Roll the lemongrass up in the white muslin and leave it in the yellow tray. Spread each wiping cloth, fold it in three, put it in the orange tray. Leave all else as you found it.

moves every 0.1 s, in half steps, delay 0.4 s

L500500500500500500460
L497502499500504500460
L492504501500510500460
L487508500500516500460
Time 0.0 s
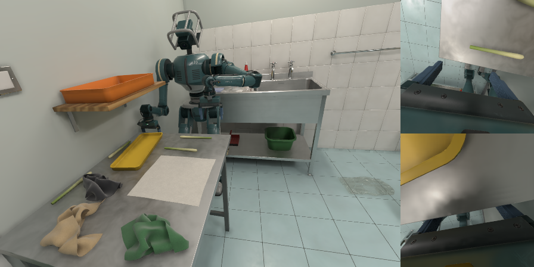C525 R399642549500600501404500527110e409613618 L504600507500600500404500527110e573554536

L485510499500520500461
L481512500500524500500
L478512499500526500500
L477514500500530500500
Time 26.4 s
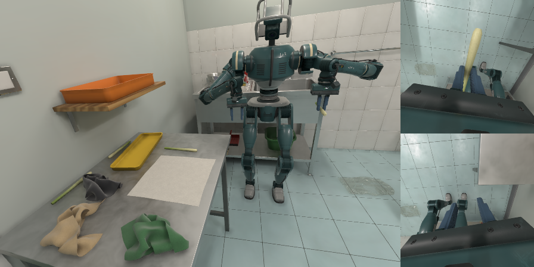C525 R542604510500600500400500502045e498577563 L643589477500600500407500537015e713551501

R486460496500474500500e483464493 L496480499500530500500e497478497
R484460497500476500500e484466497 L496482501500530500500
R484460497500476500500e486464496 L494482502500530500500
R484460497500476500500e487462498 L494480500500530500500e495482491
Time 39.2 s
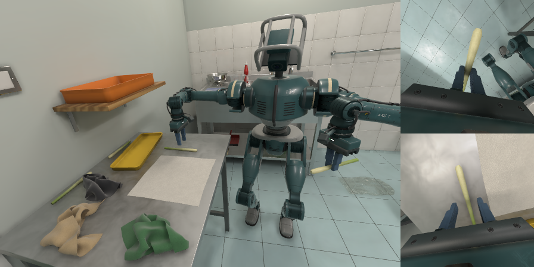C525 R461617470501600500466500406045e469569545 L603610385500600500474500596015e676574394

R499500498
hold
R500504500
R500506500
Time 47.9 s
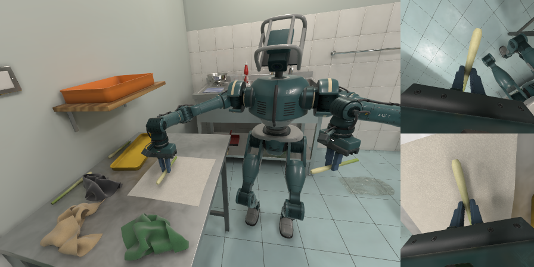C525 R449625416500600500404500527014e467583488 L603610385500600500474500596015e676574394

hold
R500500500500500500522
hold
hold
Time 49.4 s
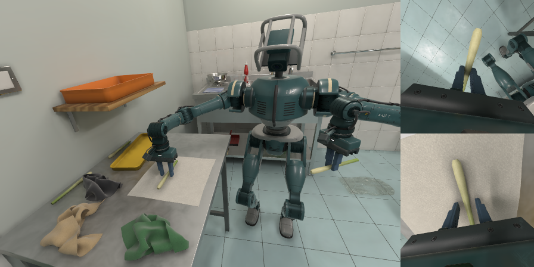C525 R449625416500600500404500527036e467583488 L603610385500600500474500596015e676574394

R564476533500482500500e487482542
R566478532500482500500e490484537
R568480532502482499500e492484532
R566482532502482499500e493482530
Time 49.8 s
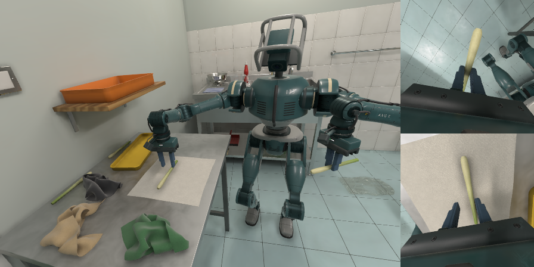C525 R455615419500600500402500521036e466580492 L603610385500600500474500596015e676574394

R556484527501484497500e496484518
R538488519501490497500e498492511
R520494510
R508498504500498500500
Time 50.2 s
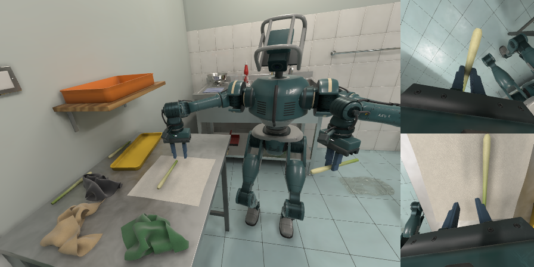C525 R469610426499600500400499508036e464576499 L603610385500600500474500596015e676574394

hold
hold
B502502499
B507509496
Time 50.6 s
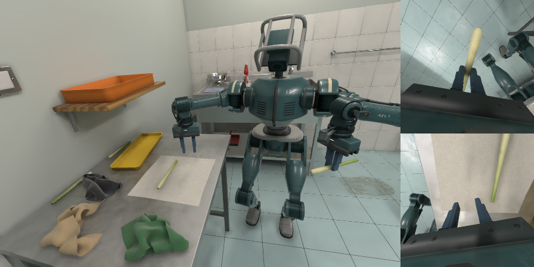C525 R476608430500600500400500502036e463575501 L603610385500600500474500596015e676574394

B514517493
B520524490
B523527488
B522527488
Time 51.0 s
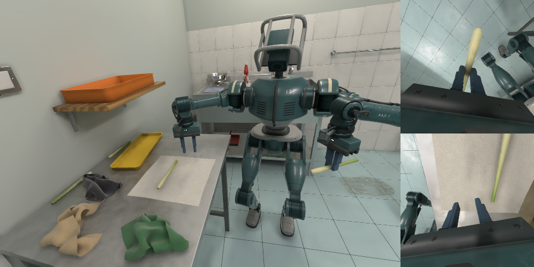C525 R476608429500600500400500501036e464575500 L603609384500600500474500597015e676574392

B518521491
B511513495
B506505497
B510503493
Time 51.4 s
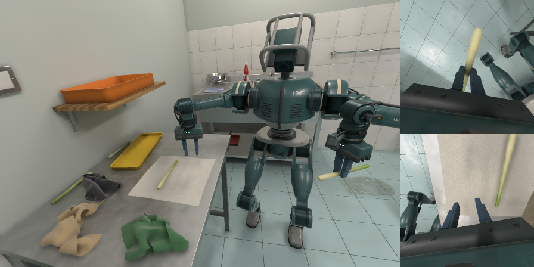C525 R480608421500600500400500504036e470575491 L605610372500600500477500597015e678574377

B523505484
B538510475
B549514468
B556516463
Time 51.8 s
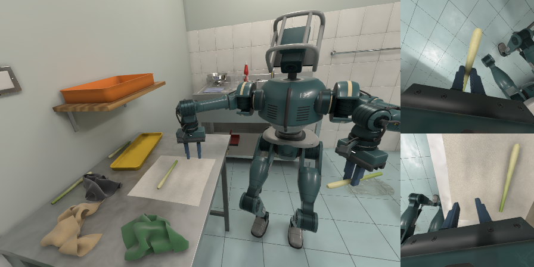C525 R481608417500600500400500506036e471575488 L606610365500600500478500598015e678574370

B558516461
B557516463
B552514466
B543512471
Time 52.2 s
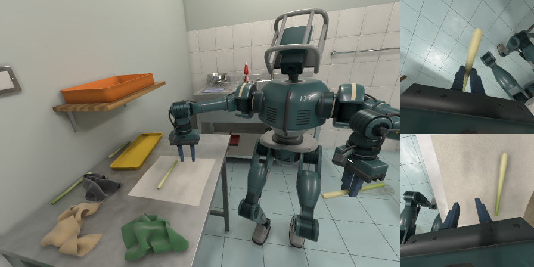C525 R472608410500600500401500514036e468575480 L593610349500600500486500599015e663574344

B531509479
B517505488
B507502495
B508503493
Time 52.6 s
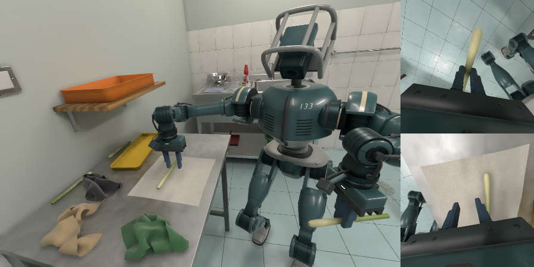C525 R459608400500600501403500525036e463575472 L572610327500600500497500600015e643574317

B518507485
B530511476
B540515469
B549517461
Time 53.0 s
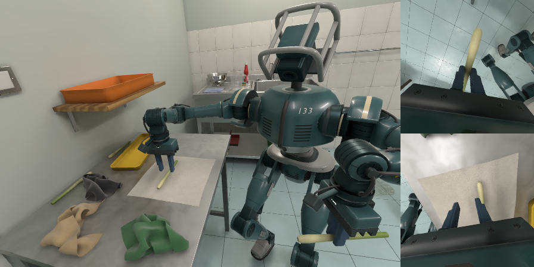C525 R455608398500600500404500528036e462575470 L566609321500600500501500600015e637574310

B555519456
B560521453
B563522451
B564522449
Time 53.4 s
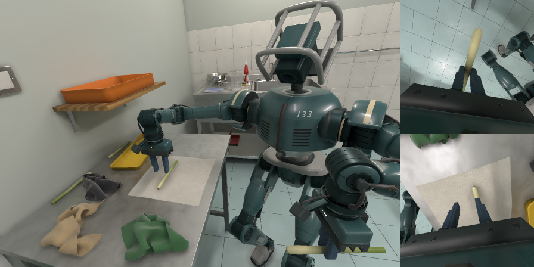C525 R448608395500600500406500535036e459575466 L552609310500600500508500600015e620574290

B563521450
B559520453
B555518456
B548516461
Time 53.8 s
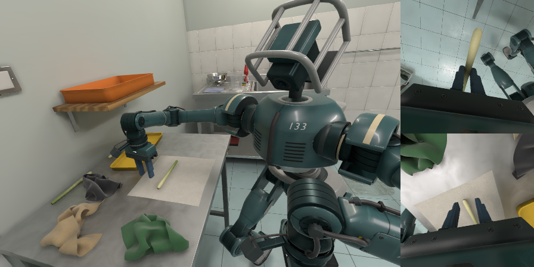C525 R433608391500600500412500548036e454575458 L524610291500600500522500597015e587574262

B539514468
B530511476
B520508485
B509504493
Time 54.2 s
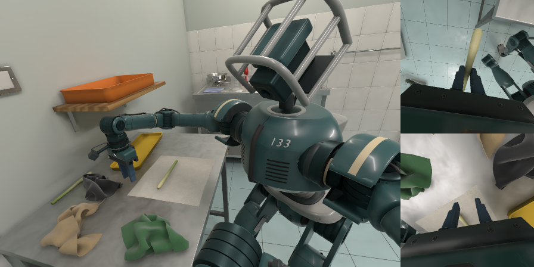C525 R418608389500600500420500560036e449575453 L494610278500600500536500593015e554574241

hold
hold
hold
hold
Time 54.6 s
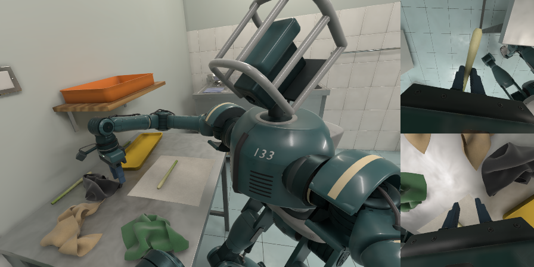C525 R410608388500600500424500565036e446575451 L480610272500600500542500591015e541574233

hold
hold
R498500507501498504497
R498502513505496509500
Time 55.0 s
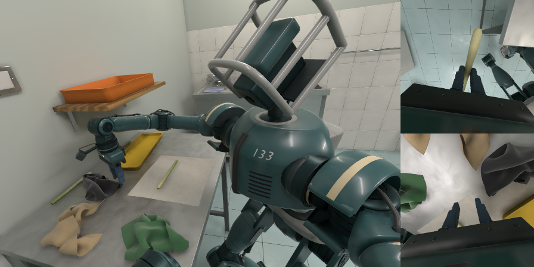C525 R411608389500600500424500565036e447575451 L480610273500600500542500591015e542574234

R498502520506494511500
R497502522506492513500
R496502525509492514500
R494502525510492516500
R493502530510492518500
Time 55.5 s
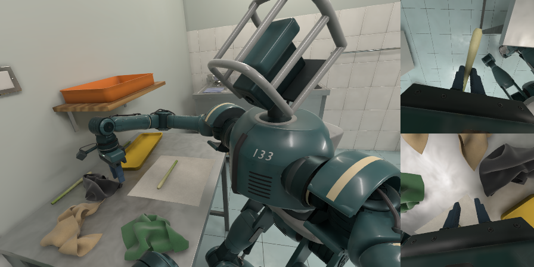C525 R411608390496600502423495563033e448575453 L480610273500600500542500591015e541574233

R494502532510490518500
R495502534511488520500
R495502535512488521500
R494502538512488523500
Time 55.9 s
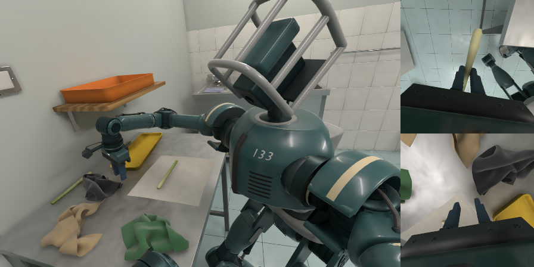C525 R409608396485599508420483558033e451574457 L480610273500600500542500591015e541574233

R493500541512488523500
R493500541514488523500
R494500538514488523500
R494502538513488525500
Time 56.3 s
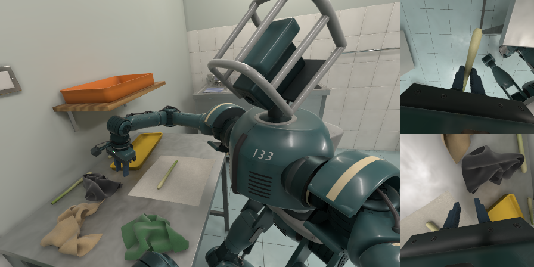C525 R408609403469594513419467549033e456574464 L480610273500600500542500591015e541574233

R492500539513488525500
R492500539514486523500
R494500538514486523500
R493500541512488521500
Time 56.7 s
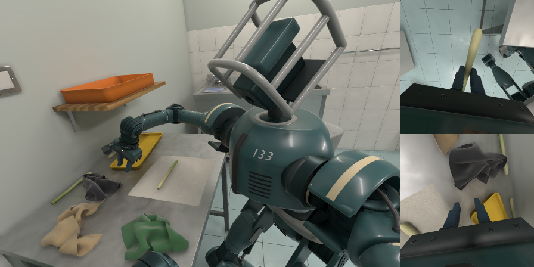C525 R406609412452586518423448537033e463574471 L480610273500600500542500591015e541574233

R491498543509490520500
R486500553507494514500
R481502563504496507500
R477504569
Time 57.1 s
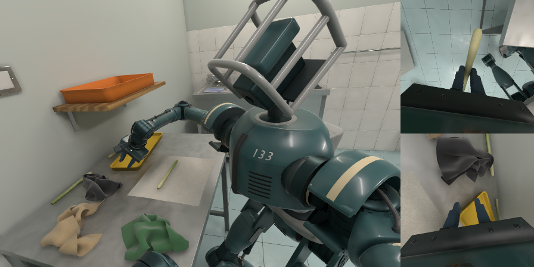C525 R405609420435574520430432524033e473572478 L480610273500600500542500591015e541574233

R478504571
R477504575
R477504575e541496514
R477504574e536498511
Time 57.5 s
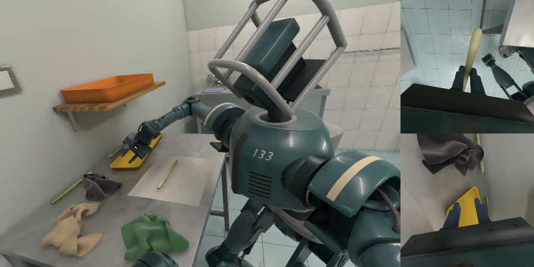C525 R401609432429567520435426518033e484568484 L480610273500600500542500591015e541574233

R474504572501500502500
R472504573
R469504570500500500500
R463502564499500498500
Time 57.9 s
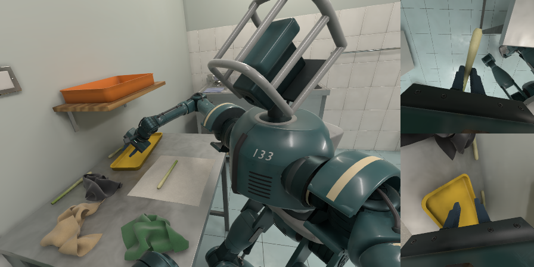C525 R396610448429567520435426518033e493567487 L480610273500600500542500591015e541574233

R458502557499500496500
R457502548499500496500
R460502543499500496500
R463502540499500496500
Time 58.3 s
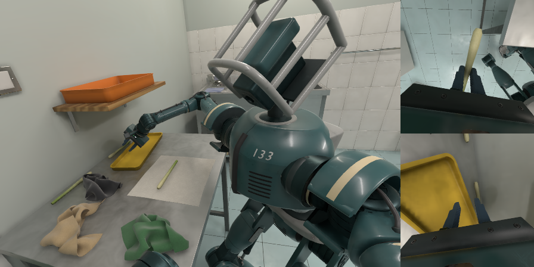C525 R389611463429567520435426518033e494566487 L480610273500600500542500591015e541574233

R466502537
R471502533499502498500
R476502527
R481500524499500498500
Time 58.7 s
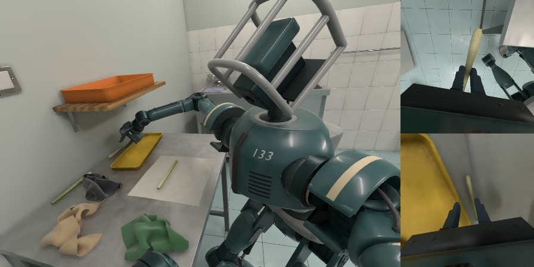C525 R380612473431570519432429518033e489567486 L480610273500600500542500591015e541574233

R483500518499500498500
R489498512
R497500503
hold
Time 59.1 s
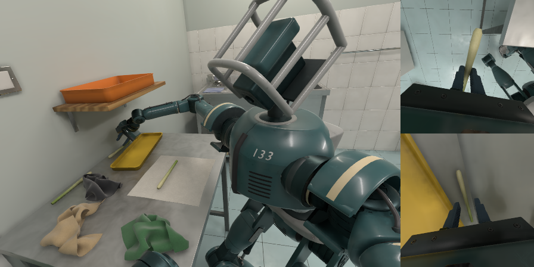C525 R374612479433571519431430519033e485568484 L480610273500600500542500591015e541574233

hold
R500500500500500500496
R498502501499500496500
R496506499498500494500
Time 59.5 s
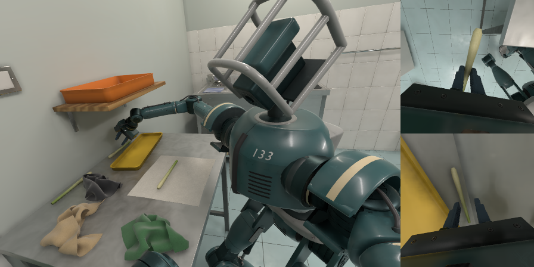C525 R372612481433572519431430519033e484569484 L480610273500600500542500591015e541574233

R494508500497500492500
R492508501497500491500
R492508503497500491500
R492510503499500490500
R494510500499500490500
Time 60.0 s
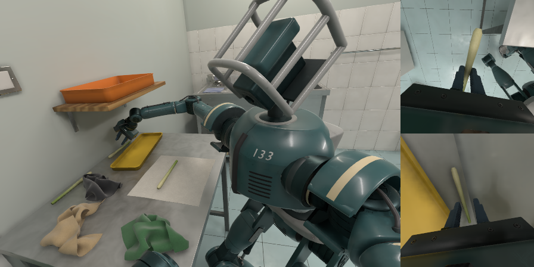C525 R372613481435574518429433520029e482569483 L480610273500600500542500591015e541574233

R494508500497500491500
R492508501497500491500
R492508503497500491500
R494510500497500491500
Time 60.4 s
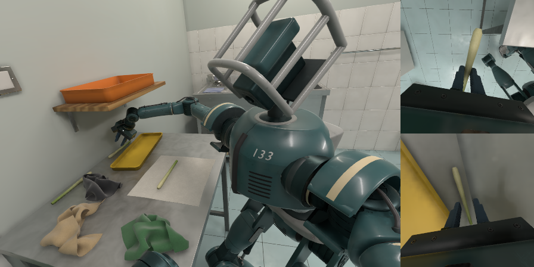C525 R370615482441579517424438521029e477571481 L480610273500600500542500591015e541574233

R494508502497500491500
R494508500496500489500
R492510501496500489500
R494510502498500488500
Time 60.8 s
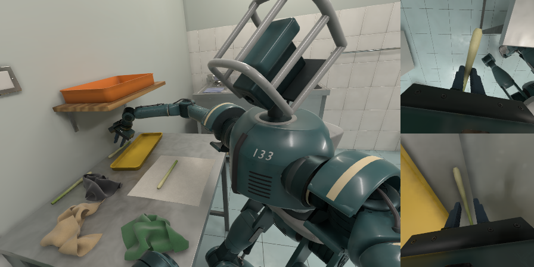C525 R369617482447583515420445523029e473572478 L480610273500600500542500591015e541574233

R494510502498500488500
R494510502496500489500
R494510502496500489500
R494510502496500489500
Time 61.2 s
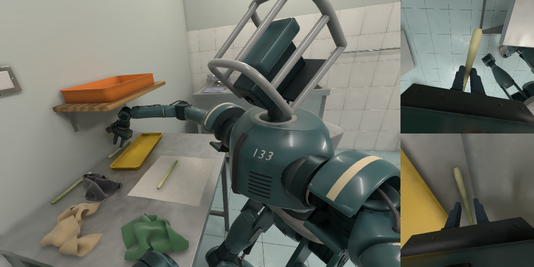C525 R367619482454588513415452524029e467573474 L480610273500600500542500591015e541574233

R494510500496500489500
R496510499498500488500
R496510501499500490500
R496510501497500491500
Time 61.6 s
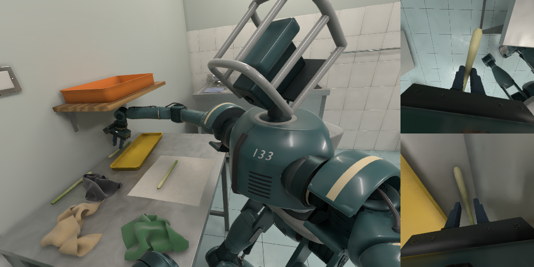C525 R366621483462592511412461525029e461575469 L480610273500600500542500591015e541574233

R496512501497500492500
R496512501498500494500
R498510501
R500504500501500497500
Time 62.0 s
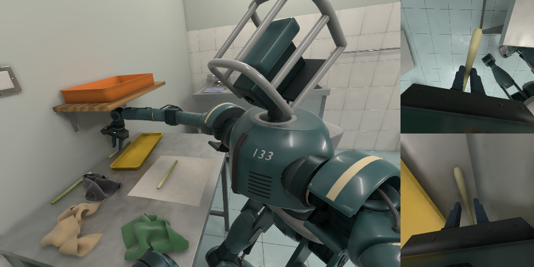C525 R365623483469595509409468526029e455575463 L480610273500600500542500591015e541574233

hold
R500500500500500500500
hold
hold
